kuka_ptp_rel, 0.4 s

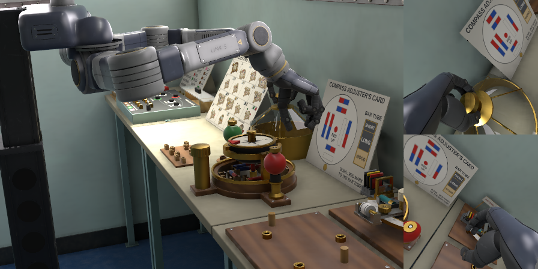R joints 78 96 -83 97 83 -61 23, 514 -373 236, 1 0 -100, 100 0 1, 34, tips 14 22 124, 24 71 125, 6 71 125, -10 40 66, -22 39 60. L joints 27 89 -89 52 92 -53 -6, 698 152 174, 0 0 -100, -87 49 0, 25, tips 15 -26 124, 24 -66 125, 6 -66 125, -10 -40 64, -21 -39 57. Torso joints 614. Base. Camera -53 -1599 588, 25 93 -26, 96 -28 -6

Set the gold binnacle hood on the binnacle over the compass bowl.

R: PTP_REL {A1 0.38, A2 0.00, A3 0.13, A4 0.32, A5 0.07, A6 0.02, A7 -0.04}
R: GRIP(34.2)
L: PTP_REL {A1 0.23, A2 2.70, A3 1.92, A4 0.41, A5 0.58, A6 -3.09, A7 0.52}
L: GRIP(10.5)
L: SET_thumb({thumb_x 0.2, thumb_y -2.0, thumb_z 0.8})
L: SET_index({index_x 0.1, index_y 1.5, index_z 0.0})
L: SET_middle({middle_x -0.9, middle_y 1.6, middle_z 0.7})
L: SET_ring({ring_x 0.2, ring_y 0.2, ring_z -4.1})
L: SET_little({little_x -0.1, little_y -1.0, little_z -1.8})
